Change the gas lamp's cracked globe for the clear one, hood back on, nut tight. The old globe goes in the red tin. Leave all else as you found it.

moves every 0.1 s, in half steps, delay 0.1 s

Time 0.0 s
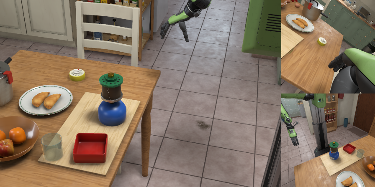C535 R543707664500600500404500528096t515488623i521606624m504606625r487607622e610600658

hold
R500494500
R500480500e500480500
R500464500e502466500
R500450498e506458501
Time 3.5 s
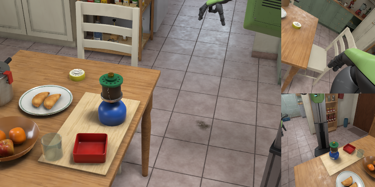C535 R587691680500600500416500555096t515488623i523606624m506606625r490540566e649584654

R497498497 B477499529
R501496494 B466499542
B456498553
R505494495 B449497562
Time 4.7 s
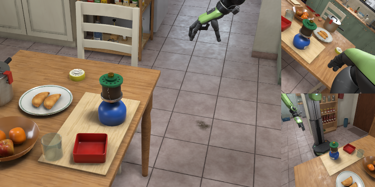C535 R572690625500600500400500506096t515488623i523606624m506606625r490540566e638583633

B474499530
B485499518
R498502501
hold
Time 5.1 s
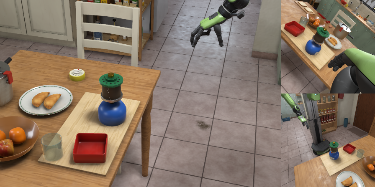C535 R573690617500600500400500499096t515488623i523606624m506606625r490540566e639584631

R496502501
hold
hold
hold
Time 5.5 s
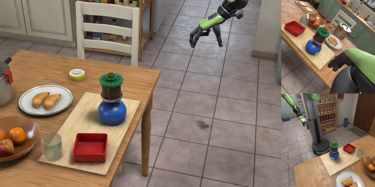C535 R572691617500600500400500499096t515488623i523606624m506606625r490540566e639584631

B501500500
B506500501
B515500503
B525500506
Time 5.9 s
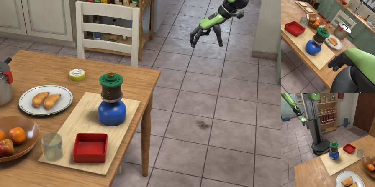C535 R572690617500600500400500499096t515488623i523606624m506606625r490540566e636584631

B533500509
B541501512
B548501513
B554501512
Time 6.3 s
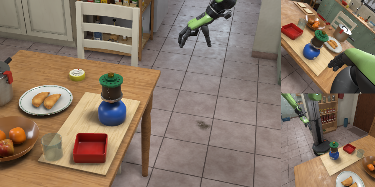C535 R554691615500600500400500497096t515488623i523606624m506606625r490540566e616584629

B559501511
B564501512
B567501513
B570501514
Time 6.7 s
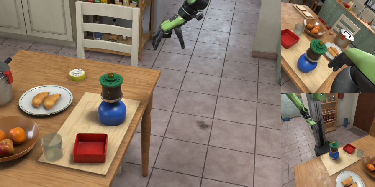C535 R524691610500600500400500493096t515488623i523606624m506606625r490540566e585584626

B571501514
B571501513
B570501512
B567501512
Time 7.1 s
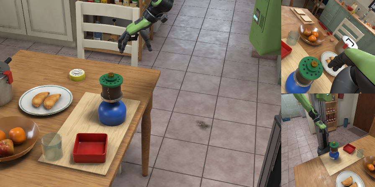C535 R489691602500600500401500489096t515488623i523606624m506606625r490540566e550584621

B563501511
B559501511
B553501509
B546501508
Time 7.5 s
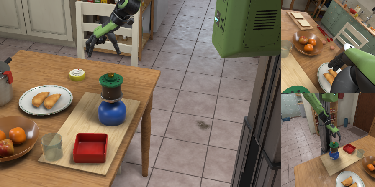C535 R459691594500600500401500486096t515488623i523606624m506606625r490540566e520584616

B539501506
B532501504
B523500502
B514500501
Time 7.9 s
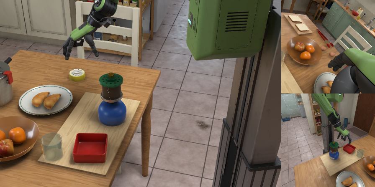C535 R441691589500600500401500484096t515488623i523606624m506606625r490540566e504584613

hold
hold
Rt500501500i501498501m500499500 B500500500
R510500502497506505500t500509501i500488501m500491500
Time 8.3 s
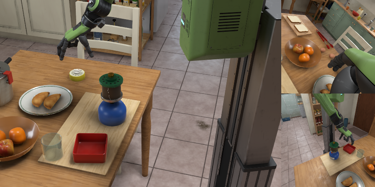C535 R440691589500600500401500484096t515488623i523606624m506606625r490540566e503584612

R513504505495514511500t500512501i500486501m500488500
R520510509492528515500t500514501i500488500m500488500
R532512512490544516500t500510500i500490499m500488500
R540514512488558518500t500508500i500489500m500488500
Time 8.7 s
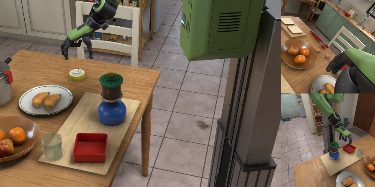C535 R442692590492600496400492499076t515501624i523591625m506594625r490540566e517594619

R542516512488568516500t500508500i500488500m500488500
R543518510487572513500t500511500i500489500m501488500e601614498
R541518508487572511500t500511500i500495500m501494500
R542518504488572507500t500509500i500496500m500495500
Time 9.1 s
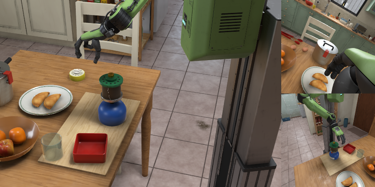C535 R451696593478597494414483548050t515512624i523576625m506579625r490540566e538617619

R543518502489574502500t500503500m500497500
R543516500490574498500t500499500i501500500m500499500
R543514500491572494500t501509498i500495499m500494498r500500498
R542514498492572490500t500502500i500499500m500499500r500500499
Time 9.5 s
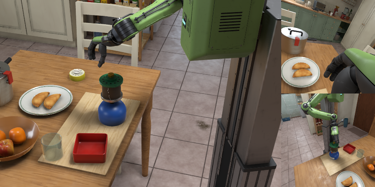C535 R460699593475597499452488587042t515517624i524575625m506575625r490540566e548642607

R542516496491570486500t501510498i499495499m500495499r500500499
R538518495494560482500t499497501i500502501m500502501r500500501
R532516495496550481500
R522514495498536483500
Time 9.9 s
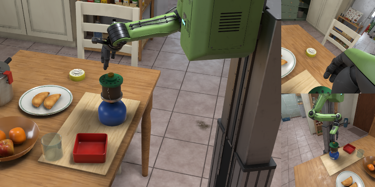C535 R469703592486599503497496600034t515523624i523572625m506572625r490540566e544658594

R513514497497522487500t500498500i500501500
hold
R502502500500502498500
hold
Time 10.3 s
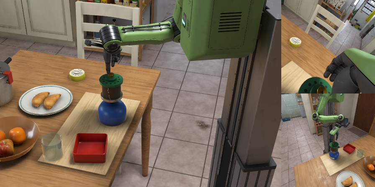C535 R472705591494600503511497599039t515520624i524574626m506574625r490540566e541661590

hold
R502512500499500498500i500499500
R504522501497500495500t501508499i500496499m500496499r500500499
R504528501498502493500t500502500i500498500m500498500r500499500
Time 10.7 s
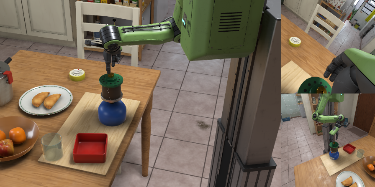C535 R472707592495600503511498599039t515520624i523573626m506574625r490540566e542661589

R503528503497502495500t501510499i500495499m500495499r500500499
R501524502497500497500t499501500i500498500m500498500r500500501
R502518500t500508498i500496499m500496499r500500499
R500510498t502521494i499489498m499489497r500500497
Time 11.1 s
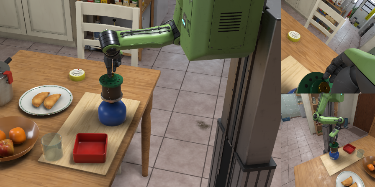C535 R473712592499600501511500599028t515526624i523569625m506570625r490540566e542663587

Rt504536484i498482494m499482493
Rt505539480i498481493m499482492r500500497
Rt505539479i497479492m500483492r500500497
R501506504500496500500i497478492m500482492
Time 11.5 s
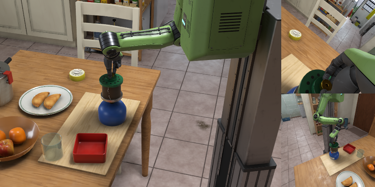C535 R473713591499600500511500599016t516533622i524565624m505563623r490540562e542663587

R499508504499490498500r500500497
R499510504499470498500t504539479r500501497
R499510506500448498500
R498510508500434498500
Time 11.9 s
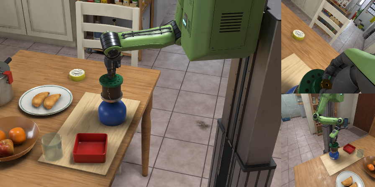C535 R473713591500600500496500600016t519533623i525565625m506562623r490541558e546660590

R497510505502430499500m499486493r500501498
R495510503504428499500
R495510503504432501500t494538479m500488495
R496510501502456500500t492537480i496477491r500501499
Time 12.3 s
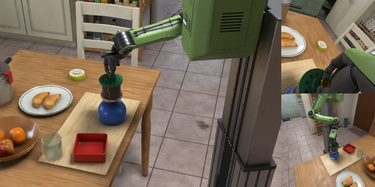C535 R473714592499600502449498586012t526535622i524565625m504559622r490542556e554649601

hold
Rt492536480i496474490
hold
hold
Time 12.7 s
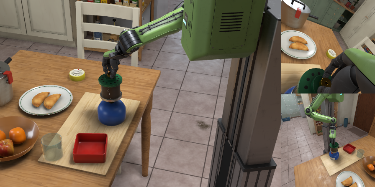C535 R473714592498600503439496579013t522535622i526566625m505559622r490543556e554647602

hold
R499502498500498498500t498528487i494481493m501491496
R498496500t500510497i497494499m500496499
R498486500502500500500t505499500i499501500m500498499
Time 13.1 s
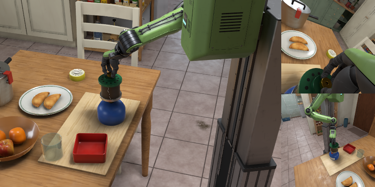C535 R473713592499600504439496579014t515535622i527566625m505562623r490543556e554647603

R499476498503502503500
R499472496501516502500t504500499i500502500m500500499
R499480496500534500500
R497490497498558500500t498490501i499507500m500509501r500499504
